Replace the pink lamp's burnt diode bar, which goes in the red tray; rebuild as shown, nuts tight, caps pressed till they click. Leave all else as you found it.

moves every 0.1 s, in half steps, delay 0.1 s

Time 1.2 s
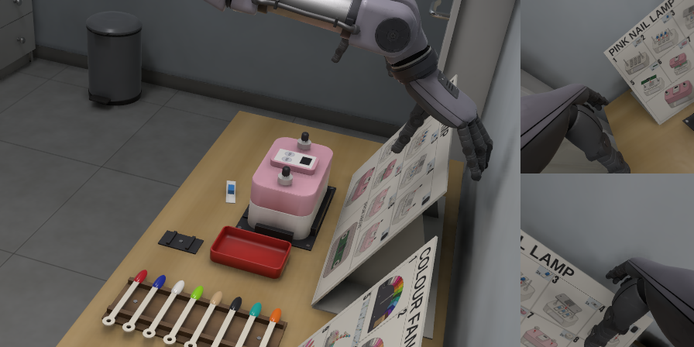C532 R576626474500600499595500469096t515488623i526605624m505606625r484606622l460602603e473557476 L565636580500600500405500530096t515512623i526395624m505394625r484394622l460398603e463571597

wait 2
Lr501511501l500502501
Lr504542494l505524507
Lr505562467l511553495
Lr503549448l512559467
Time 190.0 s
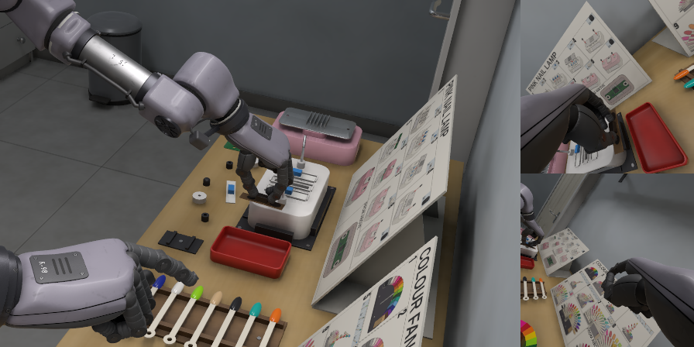C532 R480617367544588520579452537000t532578595i526610622m505541564r489537559l473536554e363570363 L513667488505599515401503512012t514468624i522437625m505443624r488458559l472461553e416581498

L487554473t502493499m500501500
L494536488497500500500t502492498i500506499r500499499l500500499
L498522496t501494498r500499498
L500512500t501496499i500505498m500499500r500500499
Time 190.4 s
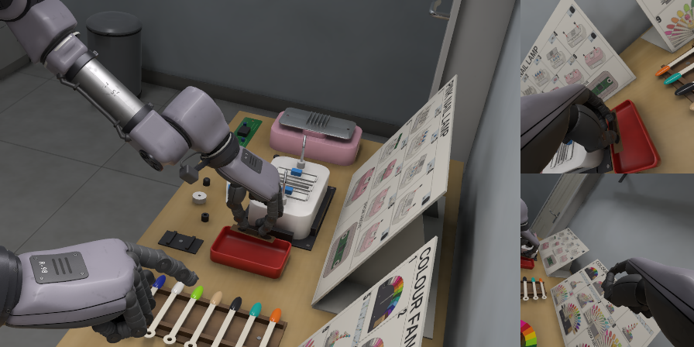C532 R480617368544588520579452537000t532578595i526610622m505541564r489537559l473536554e363570363 L512674486504599514401503513011t514467624i522437626m505443624r488458558l472461552e420583495

Lt501497499l500500501
L499502502r500501501
Lt501496499
hold
hold
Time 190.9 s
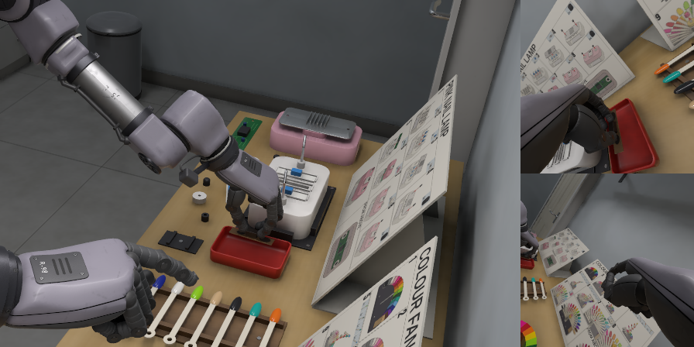C532 R480617368544588520579452537000t532578595i526610622m505541564r489537559l473536554e363570363 L512675486504599513401503513012t514468624i522437625m505442624r488459559l472461553e420583495

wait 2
L502512497i500504499r500500501
L503524495l500500501
L502532497r500500501
L500534500r500500501
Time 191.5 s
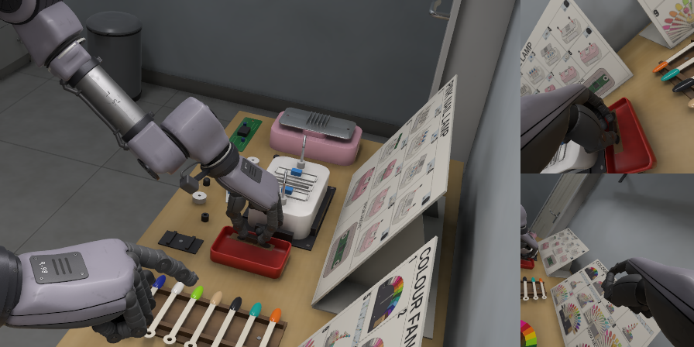C532 R480617368544588520579452537000t532578595i526610622m505541564r489537559l473536554e363570363 L512680485504599514401502512012t514468624i522437625m505442624r488459560l473461554e423584495

L502532501
L502526501
L500516500
L498506499
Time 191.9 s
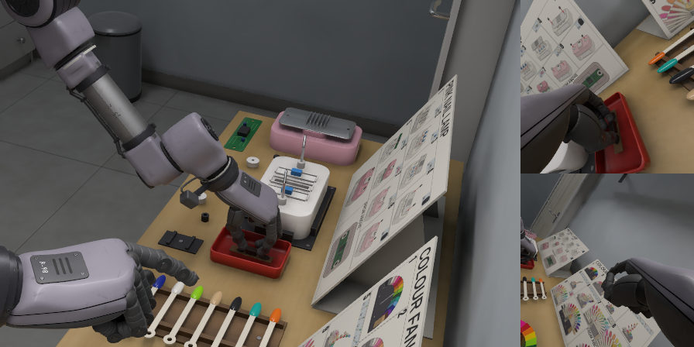C532 R480617368544588520579452537000t532578595i526610622m505541564r489537559l473536554e363570363 L512685485504599514401503512012t514468624i522437625m505442624r488459560l473461554e428584497

hold
hold
Lt501497500i500503500
Lt500499500i500501500
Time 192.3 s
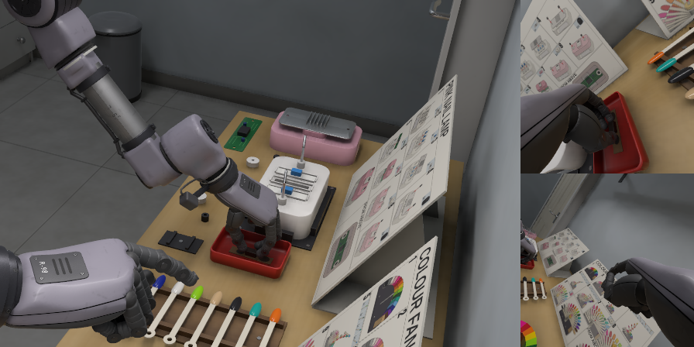C532 R480617368544588520579452537000t532578595i526610622m505541564r489537559l473536554e363570363 L512685485504599513401503513013t514468624i522437626m505442624r488459560l473461554e428584497

Lt500501500i500500499
Li500499500m500499500
Lt500501500i500499500m500498500
Lt500501500i500499500m500498500
Lt500503500i500497500m500496500
Lt501506500i501494500m500492501r500501502l500501502
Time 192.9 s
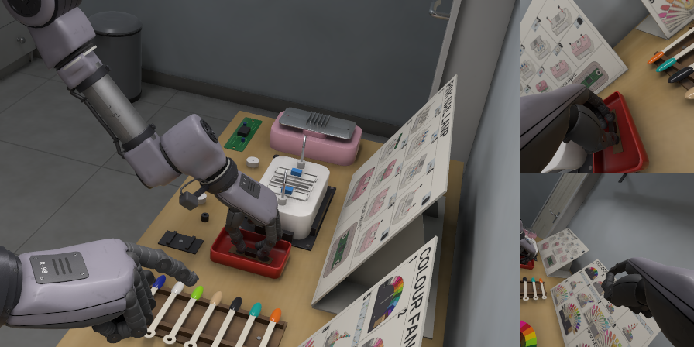C532 R480617368544588520579452537000t532578595i526610622m505541564r489537559l473536554e363570363 L512685485504599513401503513017t513470624i522435625m505440624r488459560l473461554e428584497

Li500496500r500501504l500501503
Lm500495501r500501504l500501504
Lt501502500r500500503
Lm500498500r500500502
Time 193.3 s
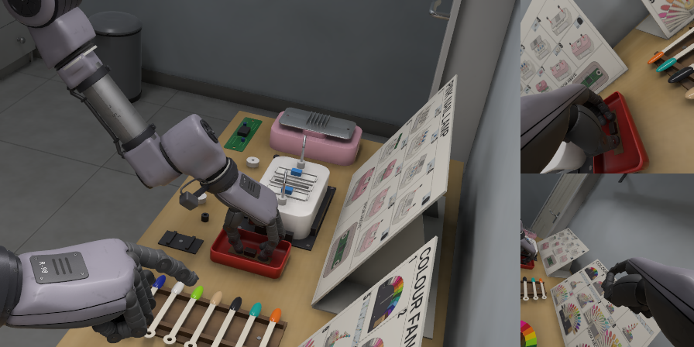C532 R480617368544588520579452537000t532578595i526610622m505541564r489537559l473536554e363570363 L512685485504599513401503513028t514475624i522431625m505433625r489460564l473462558e428584497

L500498500m500499500
L500490500l500500501
L500476500
L500454500
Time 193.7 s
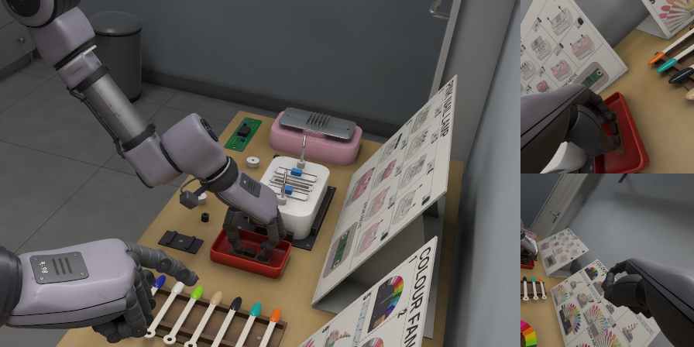C532 R480617368544588520579452537000t532578595i526610622m505541564r489537559l473536554e363570363 L512683485504599513401502512029t515476624i522431625m505431625r489460566l473462559e426584496

L500434500
L498414499
L498404499
L500410500
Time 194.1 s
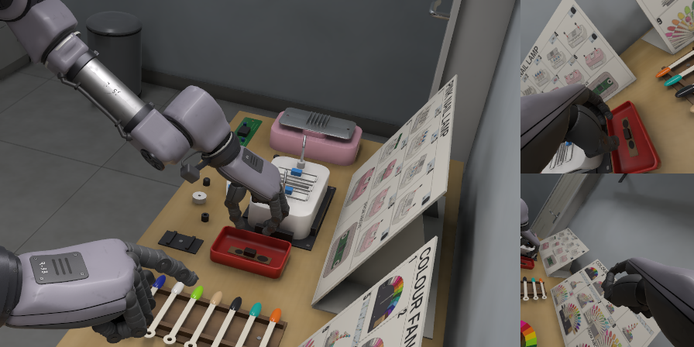C532 R480617368544588520579452537000t532578595i526610622m505541564r489537559l473536554e363570363 L512667485504599513401503513029t515476624i522431625m505431625r489460566l473462560e415581494

L500420500
L500444500
L500466500
L500486500
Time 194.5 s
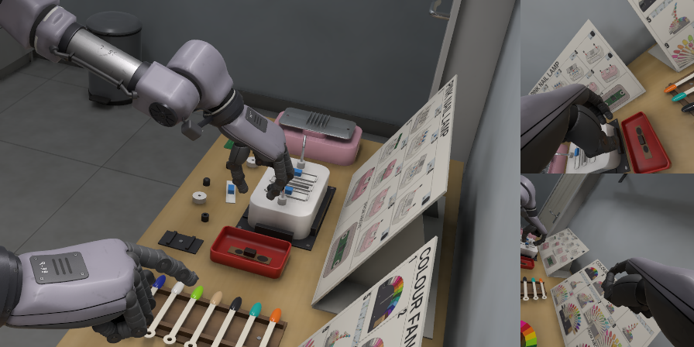C532 R480617368544588520579452537000t532578595i526610622m505541564r489537559l473536554e363570363 L512652485504599513401503513029t515476624i522431625m505431625r489460566l473462560e410579494

hold
hold
B500502500
B500510500
